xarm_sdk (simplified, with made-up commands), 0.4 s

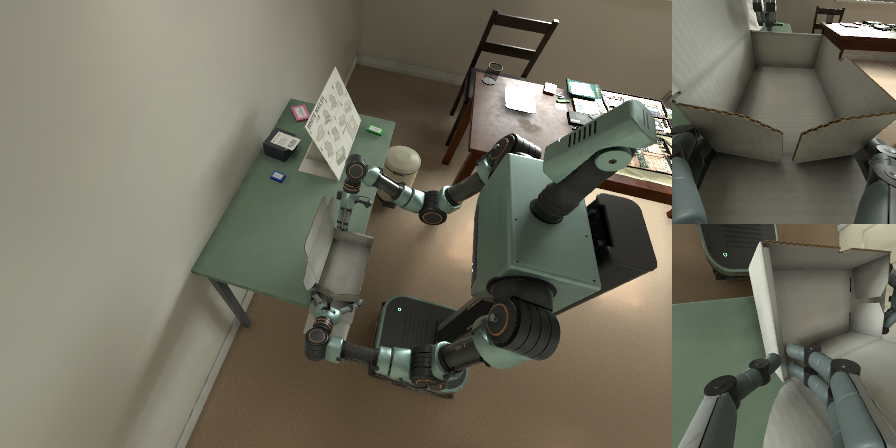R 498 -135 897, -1 43 -90, 10 90 43, 6, tips 0 -12 145, 12 11 147, -12 11 147. L 464 98 822, -3 -88 -47, -100 4 0, 126, tips 0 91 135, 12 -85 138, -12 -84 139. Base. Camera 408 497 1906, 10 -53 -84, -96 -26 5
right.set_servo_cartesian([497.9, -135.2, 896.8, 154.5, -3.0, 175.3])
right.set_gripper_position(38)
right.move_thumb(0.0, -11.8, 145.5)
right.move_index(11.5, 10.9, 146.5)
right.move_middle(-11.5, 10.8, 146.9)
left.set_servo_cartesian([464.3, 98.2, 822.2, 179.6, -61.8, -91.7])
left.set_gripper_position(850)
left.move_thumb(0.0, 91.1, 134.6)
left.move_index(11.5, -85.1, 138.5)
left.move_middle(-11.5, -83.8, 139.4)
base.move(0.0, 0.0, 0.0)

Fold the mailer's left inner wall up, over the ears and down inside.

right.set_servo_cartesian([483.3, -115.2, 900.7, 157.4, -20.4, 144.1])
right.set_gripper_position(70)
right.move_thumb(0.0, -14.0, 145.6)
right.move_index(11.5, 13.1, 146.0)
right.move_middle(-11.5, 13.5, 146.5)
left.set_servo_cartesian([462.9, 98.5, 822.7, 180.0, -61.8, -92.0])
left.move_thumb(0.0, 90.5, 135.0)
left.move_index(11.5, -85.3, 138.3)
left.move_middle(-11.5, -82.9, 140.1)
base.move(-0.1, 0.0, 0.0)
